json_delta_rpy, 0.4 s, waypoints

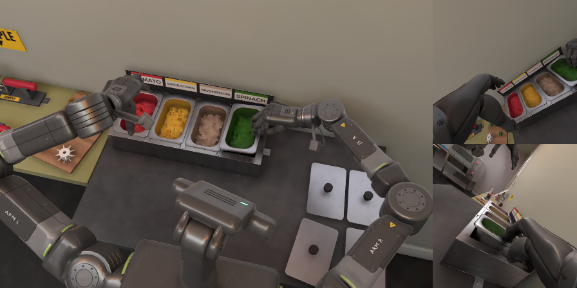R 582 -41 105, 0 48 -88, 6 87 48, 0, tips 15 39 123, 24 54 125, 7 53 125, -10 43 56, -22 42 51. L 433 249 313, 26 0 -97, -97 0 -26, 96, tips 15 12 123, 21 -106 124, 4 -106 125, -13 -107 122, -28 -104 102. Base. Camera -110 -67 1077, 53 12 -84, 22 -97 1

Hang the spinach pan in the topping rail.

{"right": {"position": {"x": 0.2, "y": -1.8, "z": 2.9}, "rotation": {"roll": 0.0, "pitch": 0.1, "yaw": 0.0}, "grip": 0.01, "thumb": {"thumb_x": -0.1, "thumb_y": -1.5, "thumb_z": 0.1}, "index": {"index_x": 0.1, "index_y": 1.9, "index_z": 0.0}, "middle": {"middle_x": -0.1, "middle_y": 1.5, "middle_z": -0.1}, "ring": {"ring_x": -0.1, "ring_y": 0.3, "ring_z": -0.1}, "little": {"little_x": 0.5, "little_y": -0.4, "little_z": 0.3}}, "left": {"position": {"x": -0.1, "y": -0.1, "z": 0.1}}}
